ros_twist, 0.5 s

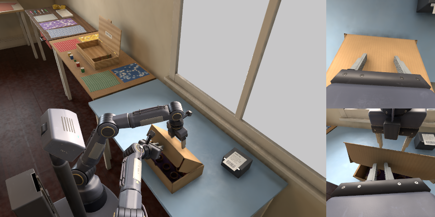R 411 15 189, 78 28 -56, 34 -94 0, 20. L 523 3 171, 16 0 -99, 1 -100 0, 80. Base. Camera -51 -619 1070, 47 62 -63, 81 -58 3

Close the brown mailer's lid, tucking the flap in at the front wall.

right_twist: {linear: {x: -0.003, y: 0.000, z: -0.003}, angular: {x: 0.00, y: 0.00, z: 0.00}}
right_gripper: {position: 0.020}
left_twist: {linear: {x: -0.001, y: 0.000, z: -0.002}, angular: {x: 0.00, y: 0.00, z: 0.00}}
left_gripper: {position: 0.080}
cmd_vel: {linear: {x: 0.000, y: 0.000}, angular: {z: 0.000}}
